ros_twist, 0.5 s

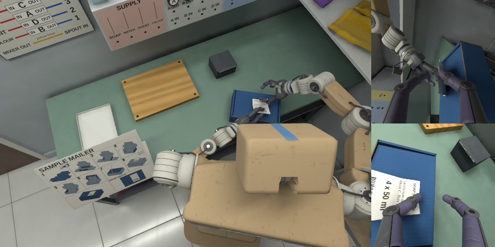R 541 -59 97, 19 58 -79, 97 0 24, 42, tips 0 -31 146, 0 28 146. L 411 -50 138, 70 -71 -10, -26 -12 -96, 18, tips 0 20 148, 0 -15 147. Base. Camera -106 170 1173, 36 11 -93, 18 -98 -4

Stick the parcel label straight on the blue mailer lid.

right_twist: {linear: {x: -0.002, y: 0.000, z: 0.001}, angular: {x: 0.00, y: 0.00, z: 0.00}}
right_gripper: {position: 0.047}
right_thumb: {thumb_x: 0.000, thumb_y: 0.002, thumb_z: 0.001}
right_index: {index_x: 0.000, index_y: 0.000, index_z: 0.000}
left_twist: {linear: {x: -0.060, y: 0.099, z: 0.056}, angular: {x: 0.00, y: 0.00, z: 0.00}}
left_gripper: {position: 0.009}
left_thumb: {thumb_x: 0.000, thumb_y: -0.005, thumb_z: -0.002}
left_index: {index_x: 0.000, index_y: 0.000, index_z: 0.000}
cmd_vel: {linear: {x: 0.000, y: 0.000}, angular: {z: 0.000}}
